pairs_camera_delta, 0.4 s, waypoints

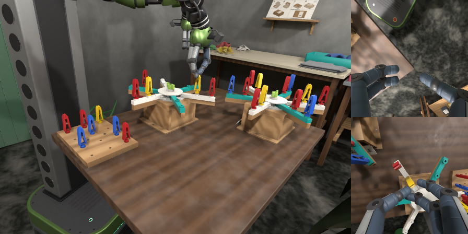R 79 -152 743, -6 96 29, -70 17 -70, 0, tips 0 -5 140, 12 24 148, -12 -4 139. L 50 -341 1089, -5 91 42, -1 -42 91, 37, tips 0 28 130, 12 -27 131, -12 -26 131. Base. Camera 354, 5 -91 -42

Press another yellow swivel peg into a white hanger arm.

R: position x=-25 y=+0 z=-38 rotation rx=+8.0 ry=+0.7 rz=-0.5 grip=+50 thumb thumb_x=+0 thumb_y=-29 thumb_z=+5 index index_x=+0 index_y=+9 index_z=-1 middle middle_x=+0 middle_y=+37 middle_z=+7 | L: position x=-1 y=+0 z=-1 grip=+1 thumb thumb_x=+0 thumb_y=+0 thumb_z=+0 index index_x=+0 index_y=+0 index_z=+0 middle middle_x=+0 middle_y=+0 middle_z=+0 | base forward=+0 left=+0 turn_left=+0.0
